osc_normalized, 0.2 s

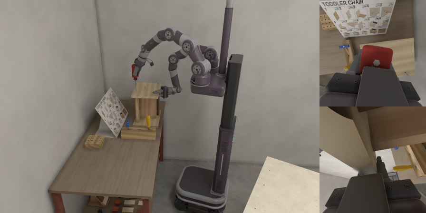R 471 -6 1047, 65 76 0, 0 0 -100, 22. L 607 42 1233, 40 -1 -92, -4 -100 -1, 46. Base. Camera -223 1785 1908, 30 -84 -45, -94 -34 0

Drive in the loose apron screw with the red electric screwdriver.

[0.000, 0.000, 0.000, 0.000, 0.000, 0.000, 0.99, -0.001, 0.002, -0.017, 0.000, 0.000, 0.000, 0.24, 0.000, 0.000, 0.000]
